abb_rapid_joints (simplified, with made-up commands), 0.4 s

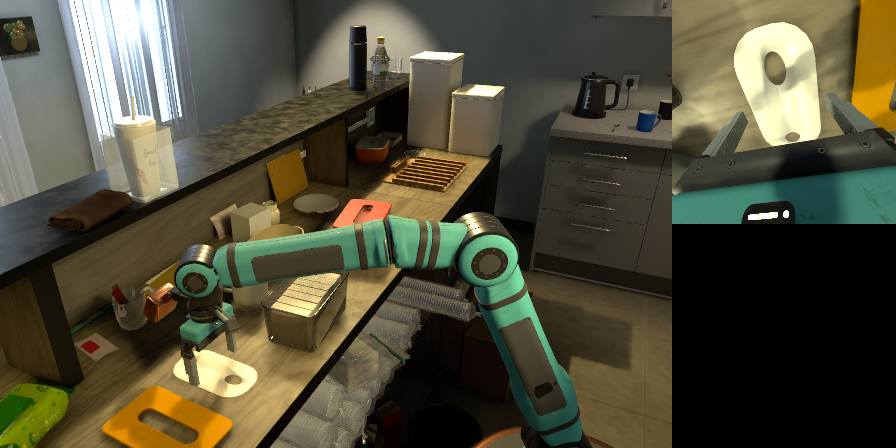R joints -23 19 79 0 82 31, 787 310 31, -1 0 -100, 13 99 0, 110. Base. Camera 210 1043 774, 33 -84 -43, -93 -36 -2
MoveAbsJ [-23.1,19.1,78.6,0.0,82.5,30.8], v10, fine, tool0;
g_MoveTo 110.0;
Set_base [0.0,0.0,0.0];

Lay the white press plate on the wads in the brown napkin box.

MoveAbsJ [-23.1,19.2,80.4,0.0,80.4,30.7], v50, fine, tool0;
Set_base [0.0,-0.1,0.0];
